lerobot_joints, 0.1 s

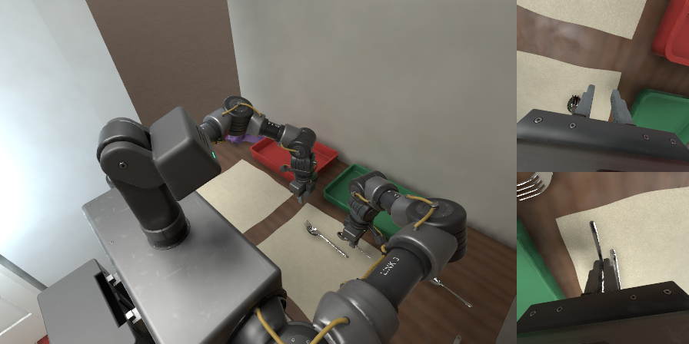R joints 86 8 -114 78 -66 1 70, 550 -99 890, 0 0 -100, -100 -1 0, 5. L joints 88 15 -112 80 -66 -1 66, 578 151 911, 6 0 -100, 100 1 6, 30. Torso joints 823. Base. Camera 8 -310 1755, 45 58 -68, 73 -67 -9
{"right_j1.pos": 86.3, "right_j2.pos": 8.3, "right_j3.pos": -113.5, "right_j4.pos": 78.0, "right_j5.pos": -65.7, "right_j6.pos": 1.0, "right_j7.pos": 70.4, "right_grip.pos": 5, "left_j1.pos": 88.3, "left_j2.pos": 15.5, "left_j3.pos": -112.4, "left_j4.pos": 80.4, "left_j5.pos": -65.5, "left_j6.pos": -1.2, "left_j7.pos": 66.3, "left_grip.pos": 27, "t1.pos": 823.0, "forward.pos": 0.0, "left.pos": 0.0, "turn_left.pos": 0.0}

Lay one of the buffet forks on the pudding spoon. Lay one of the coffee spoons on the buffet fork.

{"right_j1.pos": 84.9, "right_j2.pos": 2.0, "right_j3.pos": -112.7, "right_j4.pos": 72.7, "right_j5.pos": -66.6, "right_j6.pos": 1.4, "right_j7.pos": 71.8, "right_grip.pos": 4, "left_j1.pos": 88.5, "left_j2.pos": 18.1, "left_j3.pos": -112.8, "left_j4.pos": 79.9, "left_j5.pos": -64.6, "left_j6.pos": -1.2, "left_j7.pos": 63.3, "left_grip.pos": 27, "t1.pos": 822.9, "forward.pos": 0.2, "left.pos": 0.0, "turn_left.pos": 0.0}
